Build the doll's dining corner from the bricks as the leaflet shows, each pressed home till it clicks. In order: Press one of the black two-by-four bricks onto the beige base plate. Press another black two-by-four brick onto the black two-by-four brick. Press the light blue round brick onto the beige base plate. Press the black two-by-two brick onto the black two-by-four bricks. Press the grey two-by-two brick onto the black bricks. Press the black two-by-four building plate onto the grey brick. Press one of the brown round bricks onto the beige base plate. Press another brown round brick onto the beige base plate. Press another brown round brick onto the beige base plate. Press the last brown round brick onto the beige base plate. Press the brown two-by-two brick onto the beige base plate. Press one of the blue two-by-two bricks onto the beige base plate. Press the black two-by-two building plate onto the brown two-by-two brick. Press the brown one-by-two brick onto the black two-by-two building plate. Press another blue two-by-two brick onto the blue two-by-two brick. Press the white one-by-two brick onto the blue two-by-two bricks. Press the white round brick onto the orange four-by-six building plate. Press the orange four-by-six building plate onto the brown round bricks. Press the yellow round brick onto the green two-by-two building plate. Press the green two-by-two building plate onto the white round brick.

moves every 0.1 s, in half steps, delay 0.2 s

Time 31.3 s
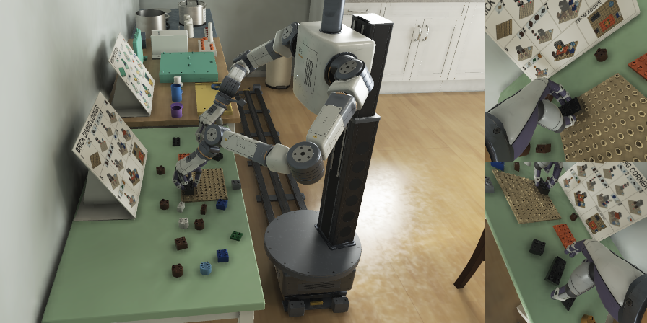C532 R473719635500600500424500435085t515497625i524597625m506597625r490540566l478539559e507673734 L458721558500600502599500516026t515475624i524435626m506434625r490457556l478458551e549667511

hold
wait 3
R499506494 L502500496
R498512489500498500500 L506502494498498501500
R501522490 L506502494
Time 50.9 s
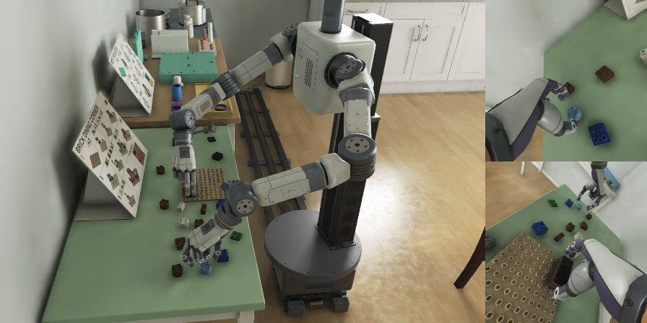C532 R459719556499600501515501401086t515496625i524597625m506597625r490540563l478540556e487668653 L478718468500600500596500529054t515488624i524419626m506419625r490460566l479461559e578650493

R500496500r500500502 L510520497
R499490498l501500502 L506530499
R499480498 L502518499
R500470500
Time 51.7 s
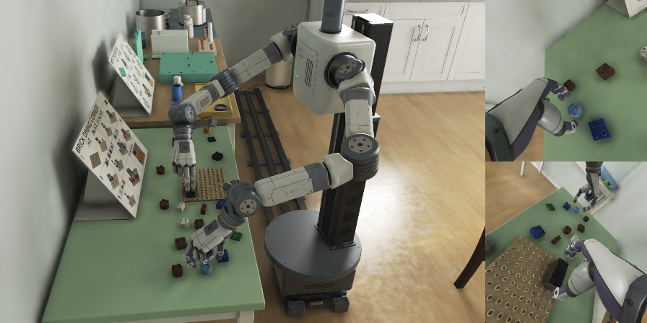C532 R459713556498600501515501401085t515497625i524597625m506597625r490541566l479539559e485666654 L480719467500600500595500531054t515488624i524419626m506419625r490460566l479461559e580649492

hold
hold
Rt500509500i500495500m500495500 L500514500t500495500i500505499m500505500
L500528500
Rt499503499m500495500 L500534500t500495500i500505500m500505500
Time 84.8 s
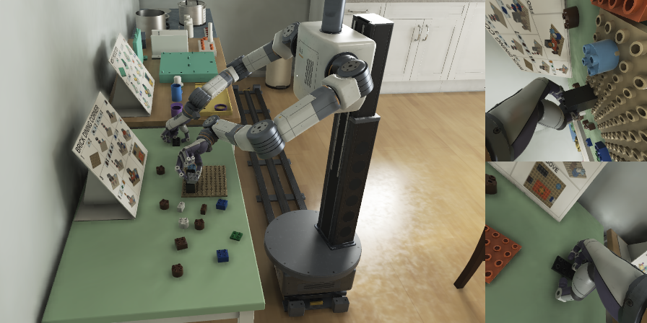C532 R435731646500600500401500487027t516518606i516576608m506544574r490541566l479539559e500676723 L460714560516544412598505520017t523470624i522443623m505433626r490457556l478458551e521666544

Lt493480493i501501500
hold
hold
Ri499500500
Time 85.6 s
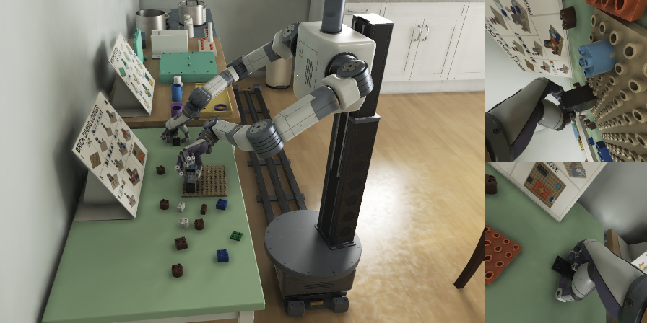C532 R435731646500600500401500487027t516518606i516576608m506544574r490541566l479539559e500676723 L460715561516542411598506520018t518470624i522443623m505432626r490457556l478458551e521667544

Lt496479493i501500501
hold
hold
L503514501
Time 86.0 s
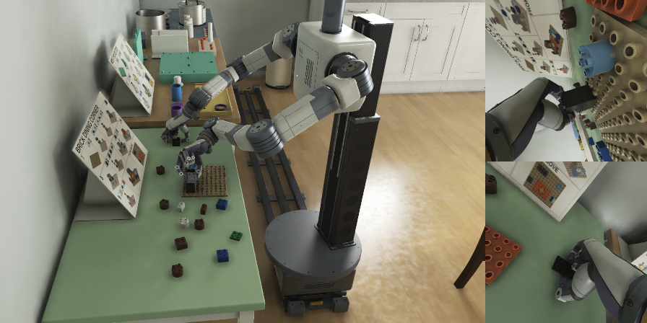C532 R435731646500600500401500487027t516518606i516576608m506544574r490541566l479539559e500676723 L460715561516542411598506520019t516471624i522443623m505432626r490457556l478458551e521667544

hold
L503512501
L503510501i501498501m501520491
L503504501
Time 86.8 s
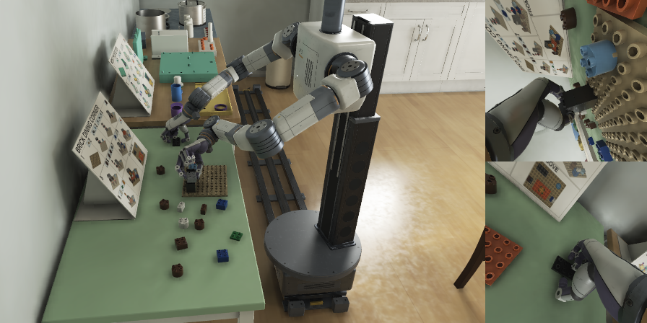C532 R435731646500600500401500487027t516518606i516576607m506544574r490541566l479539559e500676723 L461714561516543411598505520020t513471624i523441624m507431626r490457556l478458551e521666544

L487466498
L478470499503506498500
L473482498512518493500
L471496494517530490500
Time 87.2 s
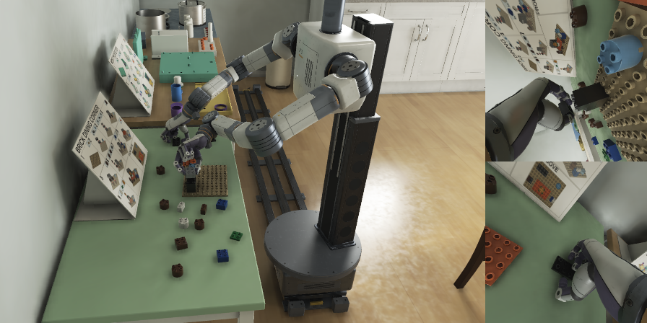C532 R435731646500600500401500487027t516518606i516576607m506544574r490541566l479539559e500676723 L459709561516543411598504520020t513471624i523441624m507431626r490457556l478458551e520664543

L471504494522534489500
Ri499501500 L471508494522536489500t501479493e518478449
L472510496523536488500
L471510494523536488500
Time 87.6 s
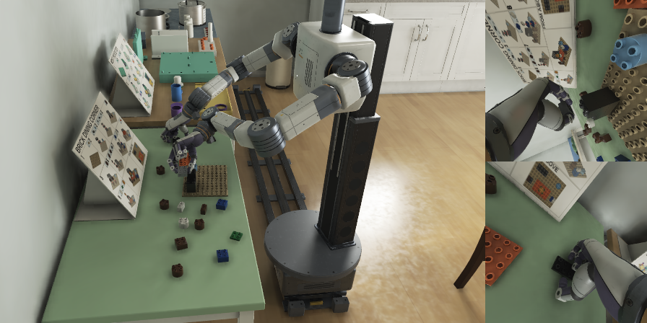C532 R435731646500600500401500487027t516518606i516576607m506544574r490541566l479539559e500676723 L453708560503553415600497501020t513471624i523441624m507431626r490457556l478458551e521661537

L472512496523534488500m498521490
L473512493523534488500
Ri499501501 L474512495524534490500i499506498m498520491
L473514493523536491500
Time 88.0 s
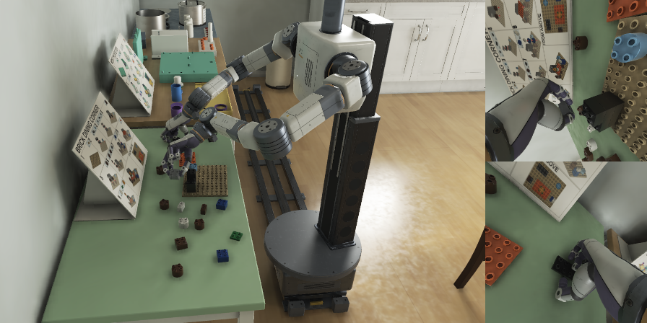C532 R435731646500600500401500487027t516518606i516576607m506544574r490541566l479539559e500676723 L447711560489565425597490477020t514471624i523441624m507431626r490457556l478458551e525657528

L474516492523536491500
L474520492522534489500
L477522493523534488500i500500499m500521491
L480526494523536488500e509480480
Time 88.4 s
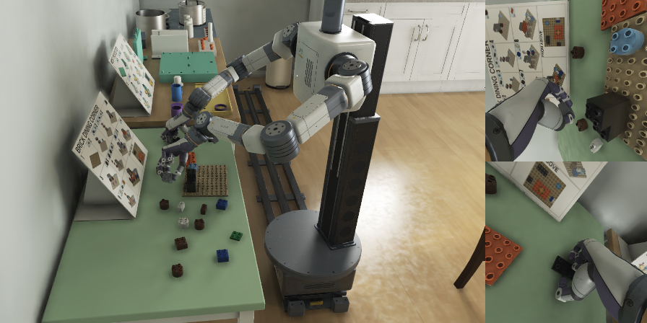C532 R435731646500600500401500487027t516518606i516576607m506544574r490541566l479539559e500676723 L442714559478576439588489454018t514471624i522445623m506432626r490457556l478458551e530655521

L482528494523536488500e507482484
L485532495518528491500
L490540499511516495500
L496538500
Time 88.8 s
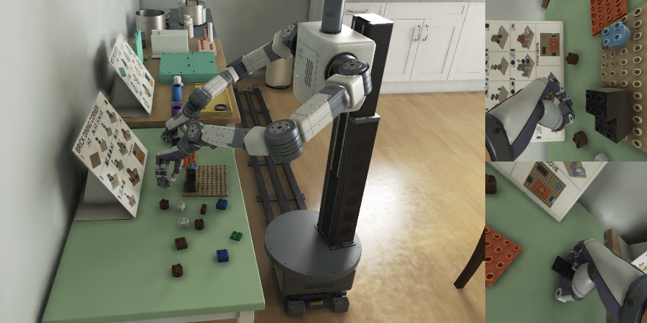C532 R435731646500600500401500487027t516518606i516576607m506544574r490541566l479539559e500676723 L438718559473585454576490436018t514472624i522445622m507432626r490457556l478458551e532652517

L498526501
hold
L500502500t501478493i500500501m498520491
hold
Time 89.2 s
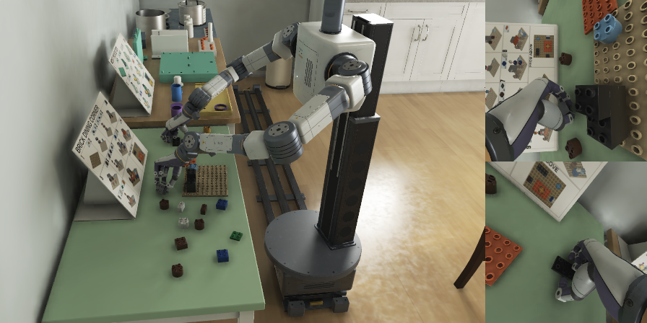C532 R435731646500600500401500487027t516518606i516576607m506544574r490541566l479539559e500676723 L437725559471587461571492430019t514472624i522445622m507432626r490457556l478458551e532654518

Lm499521490
L500500500
Ri499502501
hold
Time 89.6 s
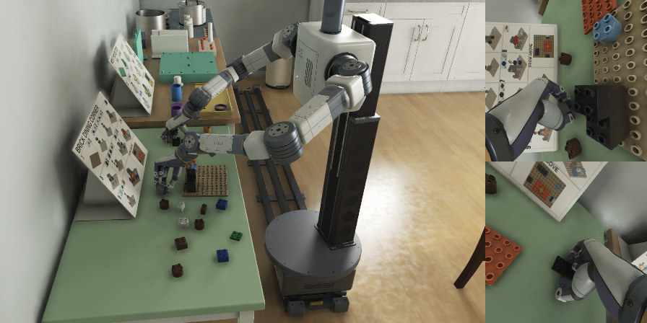C532 R435731646500600500401500487027t516518606i516576607m506544574r490541566l479539559e500676723 L437725559471587461571492430018t515471624i522445623m505432626r490457556l478458551e532654518

Li500495500m499520491
hold
Li499495500
Li500490503
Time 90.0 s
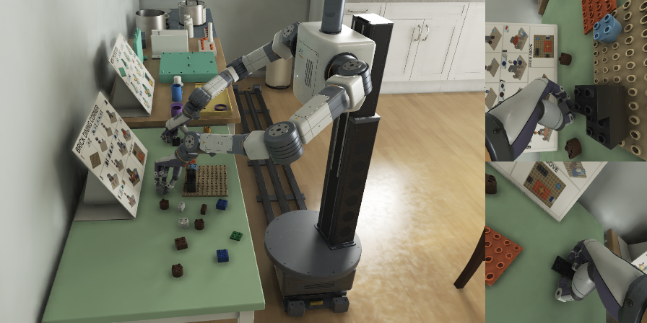C532 R435731646500600500401500487027t516518606i516576608m506544574r490541566l479539559e500676723 L437725559471587461571492430019t516471624i523443623m505432625r490457556l478458551e532654518

Li500490503
Li501490502
Lt499479493i501490502
Li501490501
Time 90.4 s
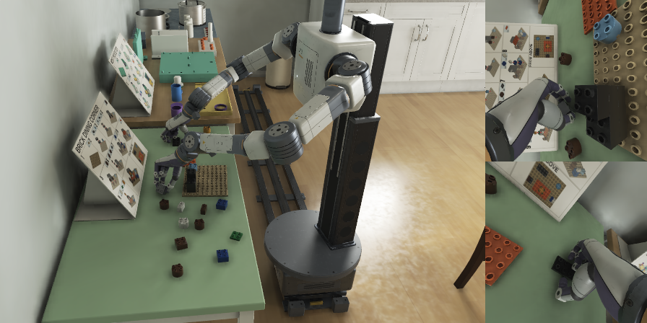C532 R435731646500600500401500487027t516518606i516576608m506544574r490541566l479539559e500676723 L437725559471587461571492430025t516471624i522432626m505432625r490457556l478458551e532654518

Li501490501
Lt498479493i502490500
Li502490500
hold
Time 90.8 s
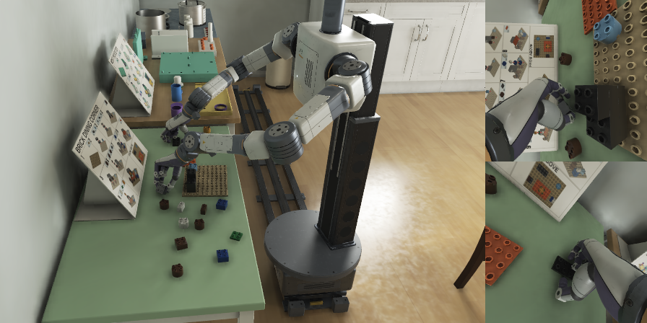C532 R435731646500600500401500487027t516518606i516576608m506544574r490541566l479539559e500676723 L437725559471587461571492430030t516471624i523421627m505432625r490457556l478458551e532654518

hold
hold
L498504501507500489500
L496504500515500479500
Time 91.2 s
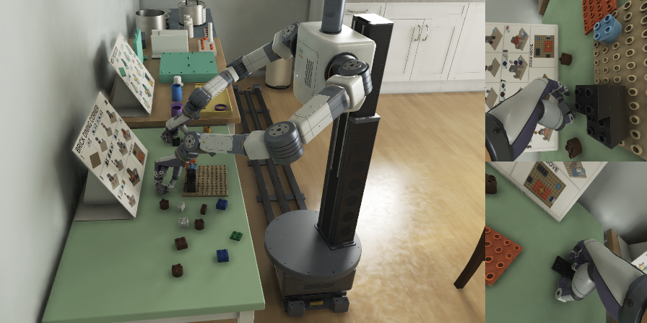C532 R435731646500600500401500487027t516518606i516576608m506544574r490541566l479539559e500676723 L437725559471587461571492430033t516471624i525414627m505432625r490457556l478458551e532654518

L496504500523500477500i502490499
L498506501525500480500
L500506500526500482500i503490499
L500506500525502483500i502491498
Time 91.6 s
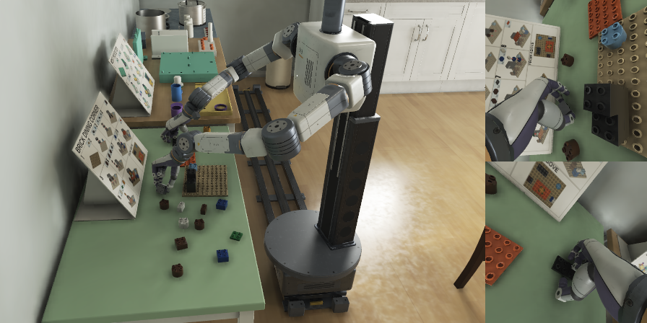C532 R435731646500600500401500487027t516518606i516576608m506544574r490541566l479539559e500676723 L437725559481594470570492429036t516471624i525409627m505432625r490457556l478458551e531652519

L498506501525502483500i501493498
L498506501522500486500i500495498
L500508500520500488500
Ri500501500 L500508500520500488500
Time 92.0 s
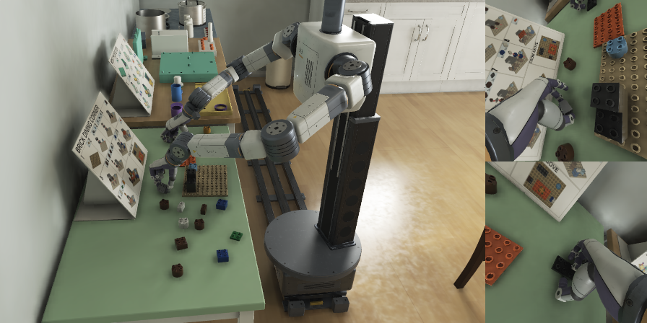C532 R435731646500600500401500487027t516518606i516576608m506544574r490541566l479539559e500676723 L437725560490598484569495428041t515472624i527399625m504433625r490457556l478458551e530654520

L500510500518500487500
L500510500516500488500
L499506498512500493500
L500504500510500494500
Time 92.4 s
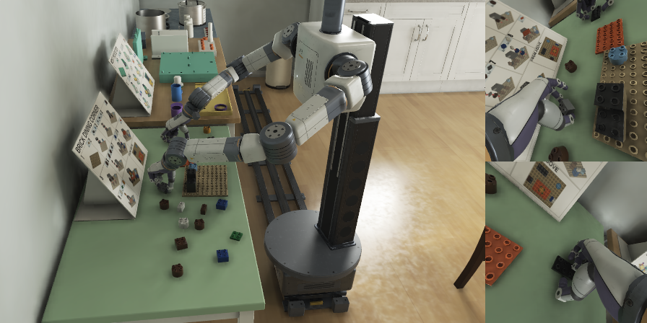C532 R435731646500600500401500487027t516518606i516576607m506544574r490541566l479539559e500676723 L437726560499600498569500428042t515472624i527397624m504433625r490457556l478458551e529657523

hold
hold
Ri499501501
hold
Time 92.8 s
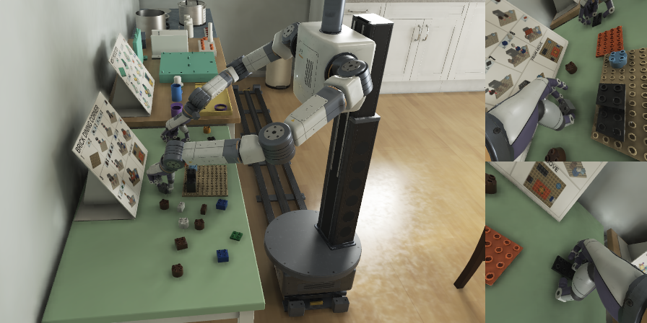C532 R435731646500600500401500487027t516518606i516576607m506544574r490541566l479539559e500676723 L438726560502600504569501428042t515472624i527397624m504433625r490457556l478458551e529659525

hold
Lt499489497i500496498m500510496
Lt500501500i500499500m500501500
Lt500502500i500498500m500498500
Lt500504500i500498501m500496500
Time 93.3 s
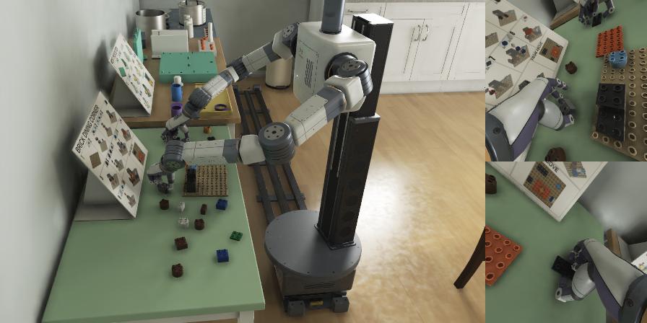C532 R435731646500600500401500487027t516518606i516576607m506544574r490541566l479539559e500676723 L438726560502600504569501428042t515472624i527397624m504433625r490457556l478458551e529659525

Lt500504500m500496500
Li500502500
Lt500503500i500506500
Li500508500
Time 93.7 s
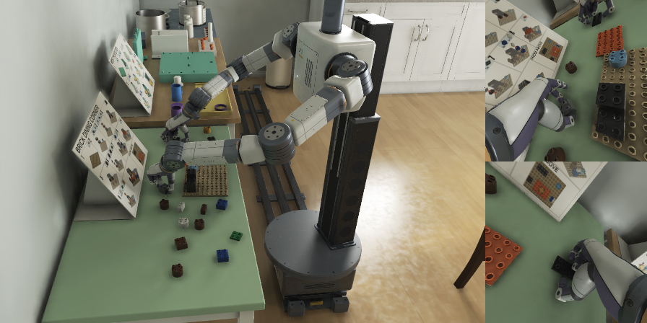C532 R435731646500600500401500487027t516518606i516576607m506544574r490541566l479539559e500676723 L438727560502600504569501428050t515475624i527392624m504429625r490457556l478458551e528659525

Li500509500
Li500509501
L500498500i500509501
Lt500499500i500509501
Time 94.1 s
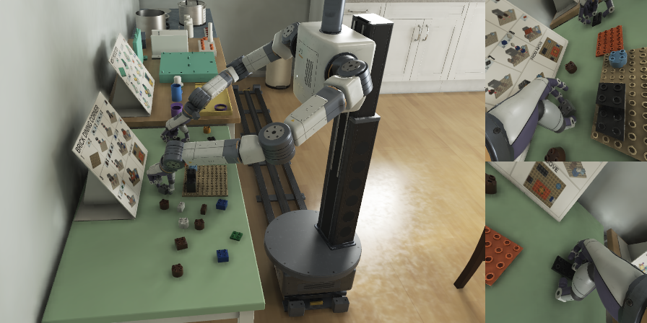C532 R435731646500600500401500487027t516518606i516576607m506544574r490541566l479539559e500676723 L438727560502600504569501428049t515478624i527400624m504427625r490457556l478458551e528659525

L499490498t500506500i499508500m500494500r500501502l500501501
L498480501500498500500t500508500i498507500m501492500r500503503l501503503
L498472501498490501500t500508500i498505500r500502506l500501504e503476482
L498474501496476500500t500505500i498503500m502497500r500501504l501501506
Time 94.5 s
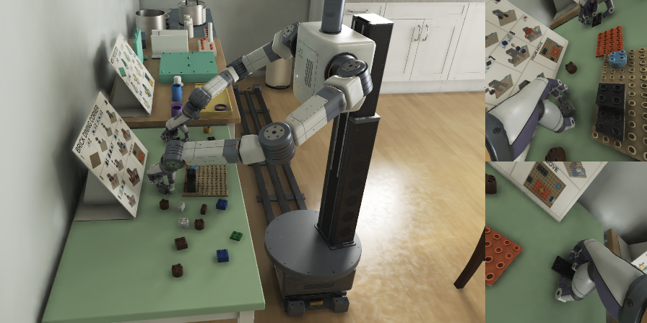C532 R435731646500600500401500487027t516518606i516576607m506544574r490541566l479539559e500676723 L438726560502600504569501428044t515479624i527413625m504426625r490457556l478458551e529659524

Ri500501501 L498478501494466501500i499502500m501499500l501501505
L499482503495464503500r500500502
L498486504497472502500r500500502l500500502
Lr500500502l500500502
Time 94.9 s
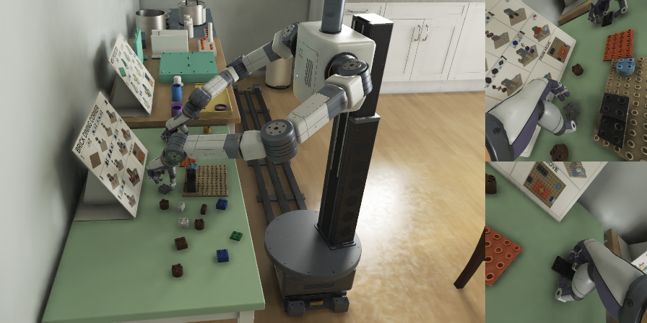C532 R435731646500600500401500487027t516518606i516576607m506544574r490541566l479539559e500676723 L437721560502600501578500437053t515487624i524418625m506420625r490459561l479460557e530654520

Lr500500502
Lr500500502
L500502500500500500500r500500502
Ri499501501 L500500500
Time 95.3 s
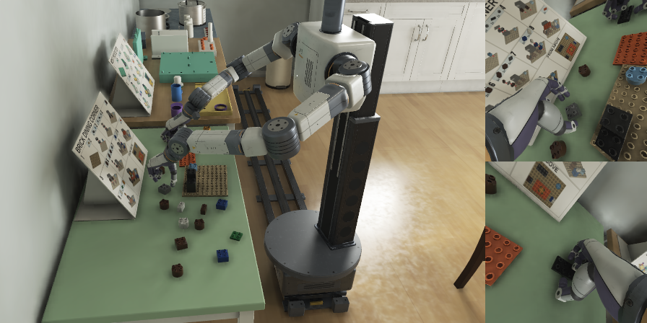C532 R435731646500600500401500487027t516518606i516576608m506544574r490541566l479539559e500676723 L437719561500600500585500447053t515487624i524419625m506420625r490459564l479461560e530651518

hold
hold
Rt501510500i501490500 L498516497500502500500t500495500i500505500m500505500
Rt500503500i500496499m500500499r500500499 L498530492500504500500
Rt500507498i501492497m500500497r500500497l500500498 L499538494t500495500i500505500m500505500
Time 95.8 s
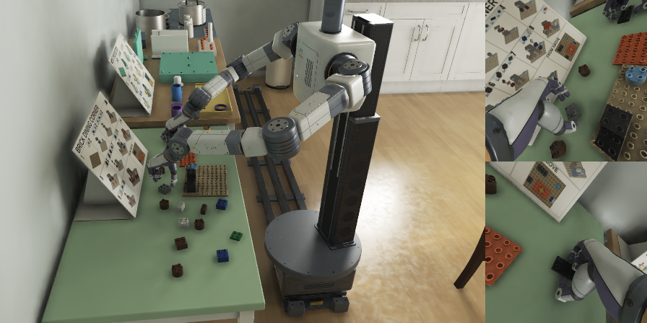C532 R435731646500600500401500487027t516518606i516576608m506544574r490541566l479539559e500676723 L437719561500600500585500447053t515487624i524419625m506420625r490460566l479461560e531651518

Rt501510496i502490495l501500497 L499528498t500496500i500505500m500505500
Rt501512496i502489496m500500497r500500497 L500516500t500496500m500505500
Rm500500497r500500497l501501497 L500506500t500496500i500504500m500505500
Rt501512497i501489497m500500497r500500497 Lt500496500i500504500m500505500
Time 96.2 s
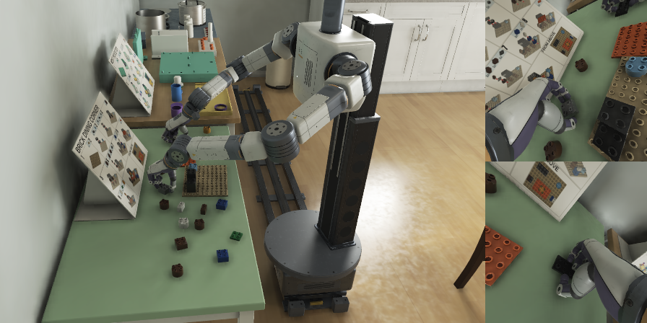C532 R435732646500600500401500487016t516525605i517568606m506544572r490540563l479539557e500676723 L437725560501600500584500446040t515481624i524426625m506426625r490460566l479461560e530655520

Ri502488496m500500497r500500497l500500498 Lt500496500i500504500m500505500
Rt502513496m500500497r500500497l500500498 Lt500496500i500504500m500505500
Ri502487495m500500497l500500498 Lt500495500i500504500m500505500
Rm500500497r500501497l500501498 Lt500501500i500504501m500499500
